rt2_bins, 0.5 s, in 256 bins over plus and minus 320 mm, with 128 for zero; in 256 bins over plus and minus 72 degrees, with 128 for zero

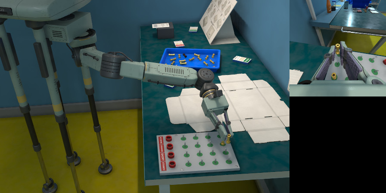R 972 -258 104, 55 -73 -40, -80 -60 0, 13. Base. Camera 1121 -1182 839, -38 76 -53, 91 41 -7

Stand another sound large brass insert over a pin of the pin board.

0 132 119 118 123 125 126 238 128 128 128
